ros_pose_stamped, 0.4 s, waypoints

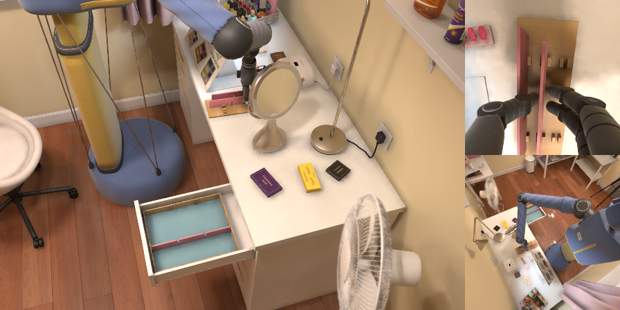R 578 -263 183, 0 1 -100, 7 -100 -1, 11, tips 0 -16 176, 15 17 178, -15 18 178. Base. Camera 291 -1693 1558, 10 62 -77, 99 -14 2
pose: {position: {x: 0.5782, y: -0.2634, z: 0.1830}, orientation: {x: -0.999, y: -0.037, z: 0.001, w: 0.003}}
gripper: {position: 0.0113}
thumb: {thumb_x: 0.0000, thumb_y: -0.0165, thumb_z: 0.1759}
index: {index_x: 0.0152, index_y: 0.0169, index_z: 0.1783}
middle: {middle_x: -0.0152, middle_y: 0.0176, middle_z: 0.1777}
base: {forward: 0.0000, left: 0.0000, turn_left: 0.000}

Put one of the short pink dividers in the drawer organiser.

pose: {position: {x: 0.5782, y: -0.2596, z: 0.1812}, orientation: {x: -0.999, y: -0.035, z: 0.001, w: -0.001}}
gripper: {position: 0.0015}
thumb: {thumb_x: 0.0000, thumb_y: -0.0148, thumb_z: 0.1768}
index: {index_x: 0.0152, index_y: 0.0126, index_z: 0.1782}
middle: {middle_x: -0.0152, middle_y: 0.0109, middle_z: 0.1778}
base: {forward: 0.0002, left: 0.0007, turn_left: 0.000}
